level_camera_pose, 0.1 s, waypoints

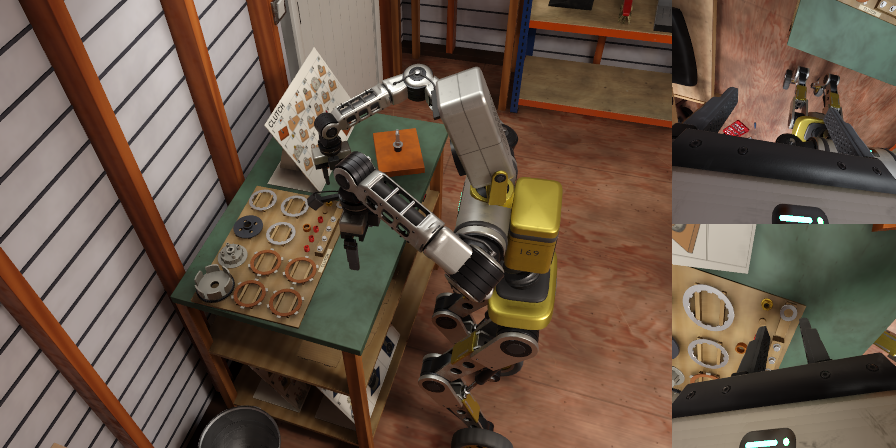R -141 1406 1431, 1 100 0, 98 -1 21, 39. L -51 1060 880, 0 100 0, 27 0 96, 110. Base. Camera 1527, -7 75 66, 100 10 0
R465851608501600500598499521039 L487765470500600500527500596110 B500500500

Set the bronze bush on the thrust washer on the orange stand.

R452854595501600499595500532039
